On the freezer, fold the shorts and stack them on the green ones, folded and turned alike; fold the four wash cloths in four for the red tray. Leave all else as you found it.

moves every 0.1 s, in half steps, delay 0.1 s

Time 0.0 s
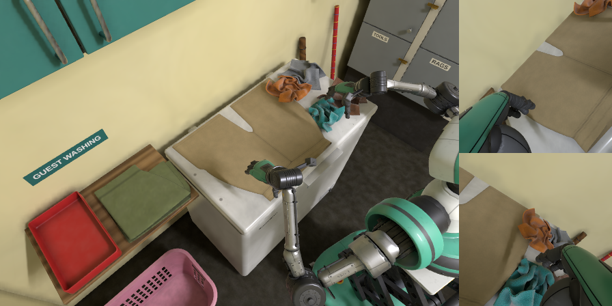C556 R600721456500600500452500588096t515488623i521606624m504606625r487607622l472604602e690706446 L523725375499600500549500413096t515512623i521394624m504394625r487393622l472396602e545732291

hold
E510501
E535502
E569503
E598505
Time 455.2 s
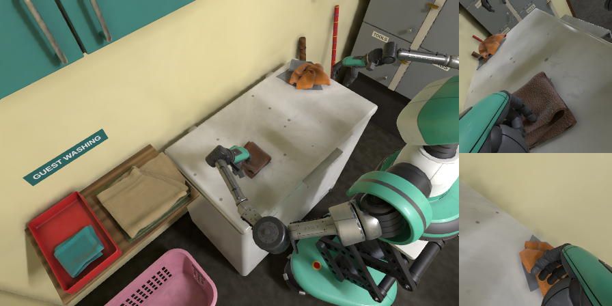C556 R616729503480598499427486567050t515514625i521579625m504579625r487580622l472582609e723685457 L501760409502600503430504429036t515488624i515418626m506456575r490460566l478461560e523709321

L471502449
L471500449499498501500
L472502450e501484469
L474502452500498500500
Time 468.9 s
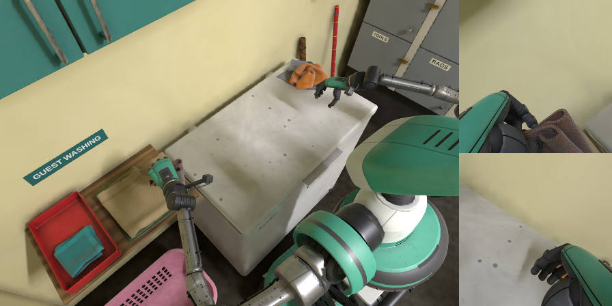C556 R592729473480598501434486573050t515514625i521579625m504579625r487580622l472582609e694685417 L436715385471584546549554432000t511459621i516440624m507455563r490457556l478458551e487683265

L457496510500470500500
L456496512501470498500
L457498510501472498500
L474498508500482500500e491486526
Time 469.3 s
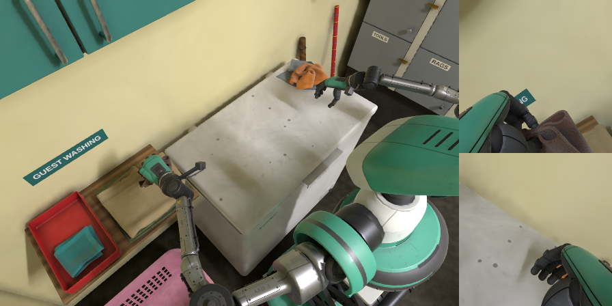C556 R592729473480598501434486573050t515514625i521579625m504579625r487580622l472582609e694685417 L426714387462584539563554444000t510459621i517441624m507455563r490457556l478458551e484674274

hold
hold
hold
hold
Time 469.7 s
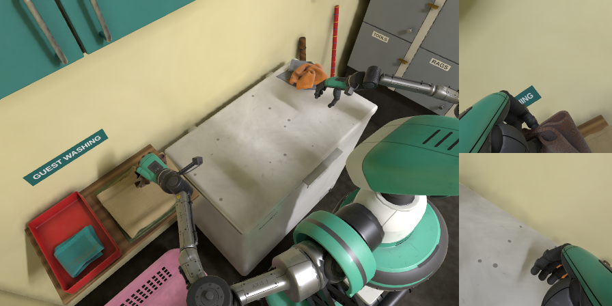C556 R592729473480598501434486573050t515514625i521579625m504579625r487580622l472582609e694685417 L425714388461584538564554446000t510459621i517441624m507455563r490457556l478458551e483674275

Li507538477
hold
L503500500
hold
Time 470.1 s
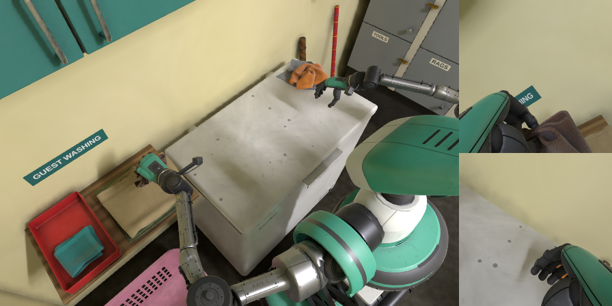C556 R592729473480598501434486573050t515514625i521579625m504579625r487580622l472582609e694685417 L425714388461584538564554446000t510459621i517441624m507455563r490457556l478458551e483674275

hold
hold
B500502499
B499509498
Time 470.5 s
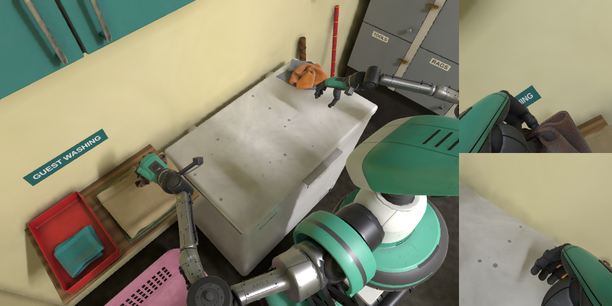C556 R592729473480598501434486573050t515514625i521579625m504579625r487580622l472582609e694685417 L425714388461584538564554446000t510459621i517441624m507455563r490457556l478458551e483675275

L498500499 B498519495
B497529493
B497537491
B496543489
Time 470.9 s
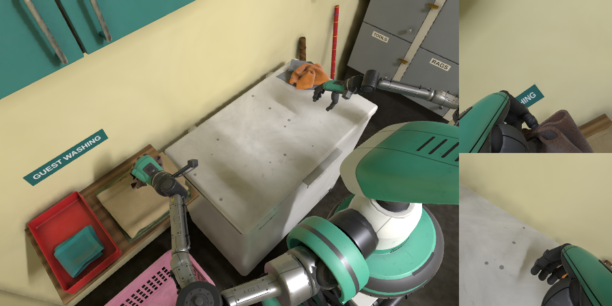C556 R587729465480598501435486575050t515514625i521579625m504579625r487580622l472582609e687685407 L418714384462584539563554444000t510459621i517441624m507455563r490457556l478458551e474674269

B496548487
B495552487
B495553487
B495553487
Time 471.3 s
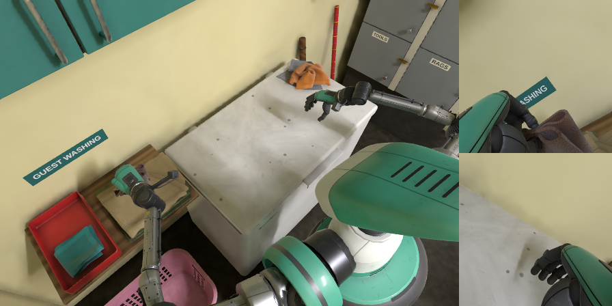C556 R575729451480598502438486577050t515514625i521579625m504579625r487580622l472582609e674685389 L404714376463584540561554442000t511459621i517441624m507455563r490457556l478458551e455674260

B496550487
B496546488
B497539490
B497532492
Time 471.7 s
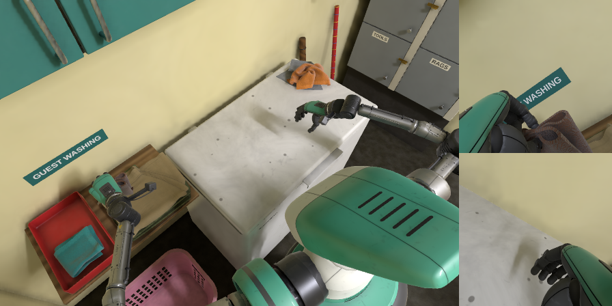C556 R564729438481598503441486579050t515514625i521579625m504579625r487580622l472582609e661685374 L390714369465584542559554440000t511459621i517441624m507455563r490457556l478458551e438674252

B498523494
B498513496
hold
hold
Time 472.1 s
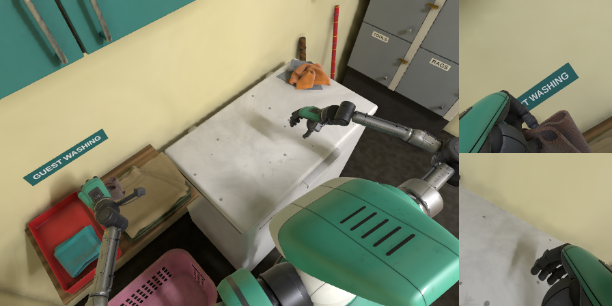C556 R561729434481598503442486580050t515514625i521579625m504579625r487580622l472582609e657685368 L386715367466584542558554439000t511459621i517441624m507455563r490457556l478458551e432674249

hold
hold
hold
hold
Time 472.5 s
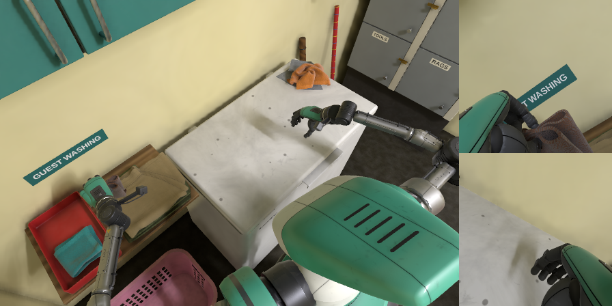C556 R561729435480598503442486580050t515514625i521579625m504579625r487580622l472582609e657685368 L387714368465584542558554439000t511459621i517441624m507455563r490457556l478458551e433674249

hold
hold
hold
hold
